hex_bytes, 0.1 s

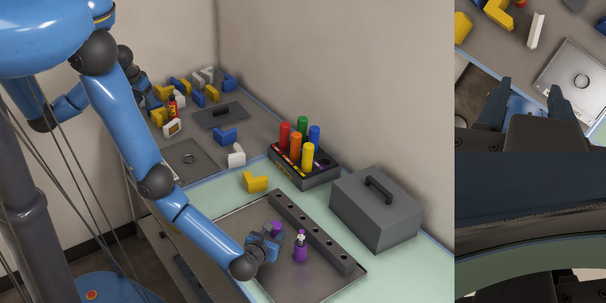R 117 1071 957, 45 35 82, -88 0 48, 35. L -315 891 1430, 19 94 29, 83 0 -55, 50. Base. Camera 1104, -2 62 79, 100 3 0

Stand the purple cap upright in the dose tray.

80080080080080080077B800800800800800800790800800800
